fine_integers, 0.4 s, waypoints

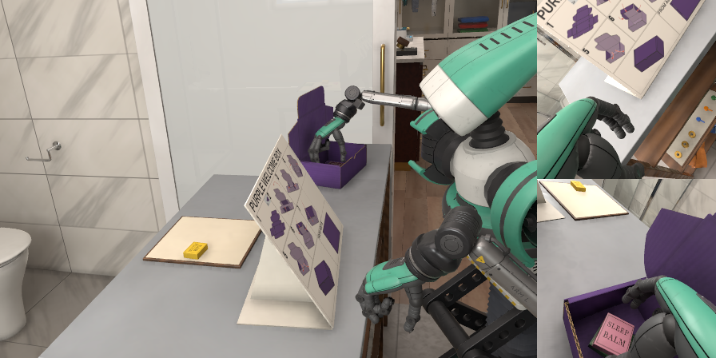R 284 -580 71, -1 23 -97, 100 5 0, 72, tips 15 3 125, 24 90 125, 6 90 126, -10 41 66, -21 40 59. L 394 267 101, -1 1 -100, -70 71 2, 40, tips 15 -19 125, 24 -74 125, 7 -74 125, -10 -40 66, -21 -39 59. Base. Camera 653 927 645, -10 -92 -38, -99 14 -8
28384,-58032,7101,-20434,-21452,-2396,7171,1488,335,12478,2422,9001,12534,645,9012,12557,-976,4084,6559,-2121,3978,5859,39437,26691,10054,11903,-28984,-250,4008,1519,-1880,12480,2426,-7367,12499,682,-7409,12512,-1005,-4019,6605,-2146,-3869,5942,0,0,0

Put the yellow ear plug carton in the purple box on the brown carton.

30587,-52881,12347,-19942,-22205,-2304,7219,1495,345,12480,2418,9022,12532,641,9033,12559,-979,4004,6571,-2121,3878,5959,39445,26710,10046,11903,-28983,-248,3979,1526,-1882,12479,2423,-7374,12497,685,-7412,12513,-1007,-4023,6621,-2073,-3876,5879,2,12,1
